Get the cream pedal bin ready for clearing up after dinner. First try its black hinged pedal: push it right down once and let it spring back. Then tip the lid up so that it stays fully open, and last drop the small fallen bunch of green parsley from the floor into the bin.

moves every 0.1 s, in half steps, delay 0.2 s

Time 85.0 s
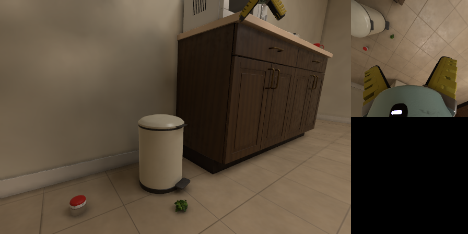C511 R573437408500600499599500484087e575385368

hold
R500502500
R500510500e500510500
R500522500e500522500
R500532500e500534500
R500540500e500540500
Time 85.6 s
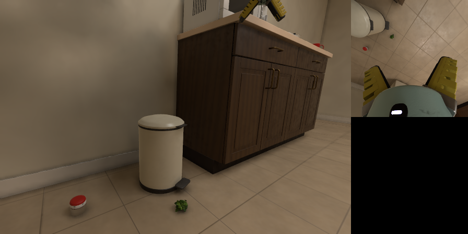C511 R573439408500600499599500484087e575387368

R500548500e500544500
R500550500e502544500
R500548500e502544500
R500544500e500544500
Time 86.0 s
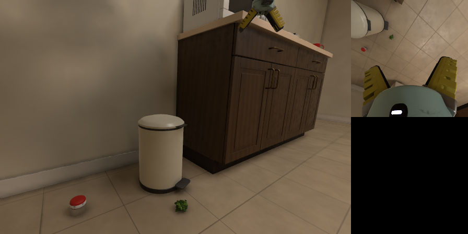C511 R573449408500600499599500484087e575396368

R500544500e500544500
R500544500e500544500
R500544500e500544500
R500544500e500544500
